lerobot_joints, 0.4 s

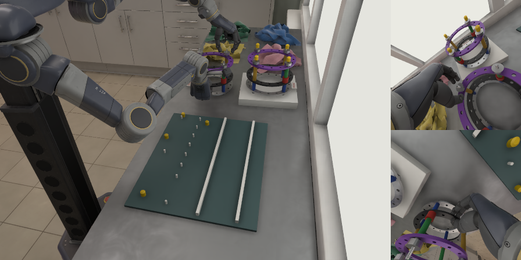R joints -4 54 -63 67 61 -64 153, 495 211 52, 12 94 -31, -4 -31 -95, 0, tips 15 39 123, 23 54 125, 6 53 126, -10 43 56, -22 42 51. L joints 67 95 -97 89 79 -49 27, 564 349 148, 0 1 -100, -100 3 0, 36, tips 15 -22 125, 24 -72 126, 7 -73 126, -10 -42 64, -22 -40 59. Torso joints 649. Base. Camera 548 -823 641, -9 78 -62, 100 8 -4
{"right_j1.pos": -4.0, "right_j2.pos": 53.8, "right_j3.pos": -62.6, "right_j4.pos": 66.7, "right_j5.pos": 60.8, "right_j6.pos": -64.1, "right_j7.pos": 153.4, "right_grip.pos": 0, "right_thumb_x.pos": 14.6, "right_thumb_y.pos": 39.3, "right_thumb_z.pos": 123.1, "right_index_x.pos": 23.3, "right_index_y.pos": 53.5, "right_index_z.pos": 125.0, "right_middle_x.pos": 5.9, "right_middle_y.pos": 52.5, "right_middle_z.pos": 125.6, "right_ring_x.pos": -10.0, "right_ring_y.pos": 43.5, "right_ring_z.pos": 55.6, "right_little_x.pos": -22.0, "right_little_y.pos": 41.6, "right_little_z.pos": 50.6, "left_j1.pos": 66.8, "left_j2.pos": 95.4, "left_j3.pos": -96.8, "left_j4.pos": 89.1, "left_j5.pos": 79.3, "left_j6.pos": -49.3, "left_j7.pos": 26.6, "left_grip.pos": 37, "left_thumb_x.pos": 15.1, "left_thumb_y.pos": -21.5, "left_thumb_z.pos": 124.5, "left_index_x.pos": 23.6, "left_index_y.pos": -72.3, "left_index_z.pos": 125.8, "left_middle_x.pos": 6.7, "left_middle_y.pos": -72.6, "left_middle_z.pos": 126.0, "left_ring_x.pos": -9.8, "left_ring_y.pos": -41.8, "left_ring_z.pos": 64.3, "left_little_x.pos": -22.0, "left_little_y.pos": -39.8, "left_little_z.pos": 58.5, "t1.pos": 648.7, "forward.pos": 0.0, "left.pos": 0.0, "turn_left.pos": 0.0}

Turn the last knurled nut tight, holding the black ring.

{"right_j1.pos": -4.1, "right_j2.pos": 53.7, "right_j3.pos": -62.6, "right_j4.pos": 66.4, "right_j5.pos": 60.9, "right_j6.pos": -64.1, "right_j7.pos": 153.2, "right_grip.pos": 0, "right_thumb_x.pos": 16.8, "right_thumb_y.pos": 64.4, "right_thumb_z.pos": 111.4, "right_index_x.pos": 21.9, "right_index_y.pos": 44.6, "right_index_z.pos": 122.0, "right_middle_x.pos": 4.0, "right_middle_y.pos": 28.1, "right_middle_z.pos": 107.3, "right_ring_x.pos": -10.3, "right_ring_y.pos": 42.9, "right_ring_z.pos": 55.8, "right_little_x.pos": -21.7, "right_little_y.pos": 41.6, "right_little_z.pos": 50.5, "left_j1.pos": 55.1, "left_j2.pos": 97.9, "left_j3.pos": -100.0, "left_j4.pos": 90.8, "left_j5.pos": 60.0, "left_j6.pos": -72.9, "left_j7.pos": 84.3, "left_grip.pos": 38, "left_thumb_x.pos": 14.4, "left_thumb_y.pos": -21.3, "left_thumb_z.pos": 124.5, "left_index_x.pos": 23.6, "left_index_y.pos": -72.3, "left_index_z.pos": 125.8, "left_middle_x.pos": 6.7, "left_middle_y.pos": -72.8, "left_middle_z.pos": 125.9, "left_ring_x.pos": -9.8, "left_ring_y.pos": -40.1, "left_ring_z.pos": 65.8, "left_little_x.pos": -20.9, "left_little_y.pos": -38.6, "left_little_z.pos": 59.8, "t1.pos": 650.7, "forward.pos": 0.0, "left.pos": 0.0, "turn_left.pos": 0.0}
